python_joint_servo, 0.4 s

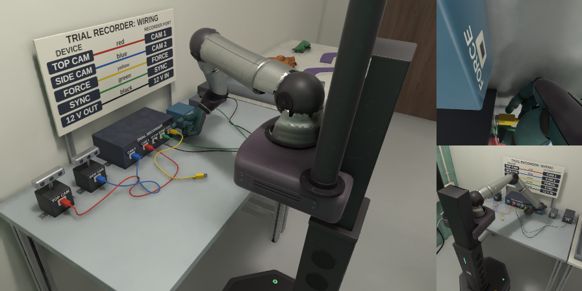R joints 18 83 -37 69 88 84 48, 581 -178 846, 56 82 -12, -25 3 -97, 13, tips 14 28 124, 15 67 125, 7 43 70, -10 41 61, -21 40 56. Torso joints 774. Base. Camera -139 718 1502, 42 -73 -54, -85 -52 3
arm.servo_j([0.313, 1.456, -0.644, 1.199, 1.533, 1.474, 0.834])
arm.gripper.move(0.013)
arm.move_thumb(0.014, 0.028, 0.124)
arm.move_index(0.015, 0.067, 0.125)
arm.move_middle(0.007, 0.043, 0.070)
arm.move_ring(-0.010, 0.041, 0.061)
arm.move_little(-0.021, 0.040, 0.056)
torso.move(0.774)
base.move(0.000, 0.000, 0.000)

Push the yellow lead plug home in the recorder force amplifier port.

arm.servo_j([0.140, 1.354, -0.742, 1.437, 1.579, 1.246, 0.628])
arm.move_index(0.015, 0.066, 0.126)
arm.move_middle(0.006, 0.043, 0.073)
arm.move_ring(-0.010, 0.041, 0.065)
arm.move_little(-0.022, 0.040, 0.059)
torso.move(0.773)
